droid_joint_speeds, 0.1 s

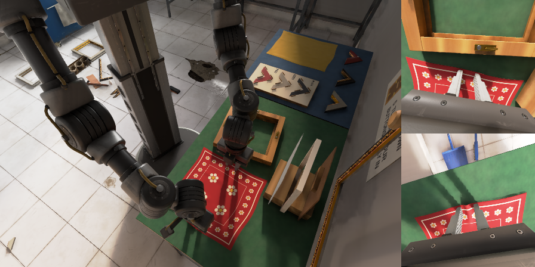R joints 26 5 -19 52 -42 -71 -51, 516 -189 14, 0 -1 -100, -96 -29 0, 27. L joints 19 -5 -32 61 -29 -78 -13, 444 37 14, 0 0 -100, 96 29 0, 27. Torso joints 916. Base. Camera 693 -264 741, -48 33 -81, 62 78 -5

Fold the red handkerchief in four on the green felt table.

[0.00, 0.00, 0.00, 0.00, 0.00, 0.00, 0.00, 0.84, 0.00, 0.01, 0.00, -0.02, 0.00, 0.02, -0.01, 0.84, -0.001, 0.000, 0.000, 0.00]
